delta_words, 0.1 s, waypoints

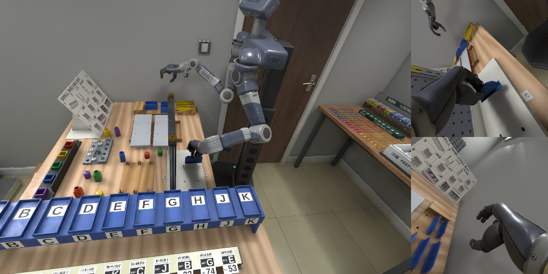R -220 563 1369, -42 86 27, -90 -42 -5, 53, tips 15 13 124, 24 81 125, 6 81 125, -10 40 66, -22 39 59. L 12 713 746, -33 94 1, 16 7 -98, 0, tips 15 -42 124, 24 -55 125, 8 -55 125, -9 -40 60, -19 -36 59. Base. Camera 1610, 6 61 79, 100 -10 0

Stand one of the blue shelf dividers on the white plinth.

R away 1 close 1t500501500m500501500r500500499l500500499 L down 15 near 85 tipnear 1 cw 2 tipright 1t504473487i497513494m498513494r500500499l501500500 B501500500
